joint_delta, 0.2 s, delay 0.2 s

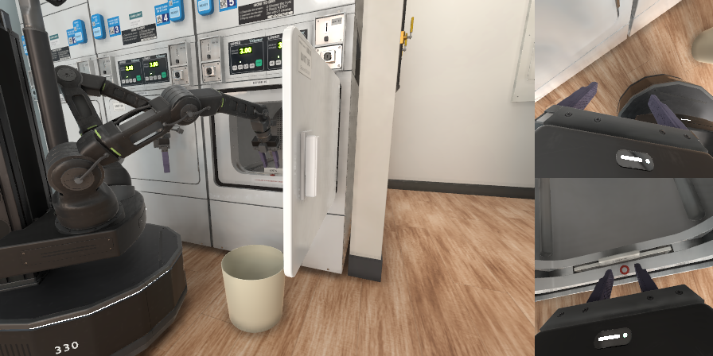R joints -16 58 13 51 -21 53 -17, 713 91 499, 35 36 -87, 71 -70 0, 46. L joints 8 -28 -5 141 -24 65 -2, 265 312 487, 0 0 -100, 0 -100 0, 110. Torso joints 38. Camera 280 -940 685, 36 91 -22, 93 -38 -2

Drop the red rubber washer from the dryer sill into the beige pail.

R496562497446498489492500
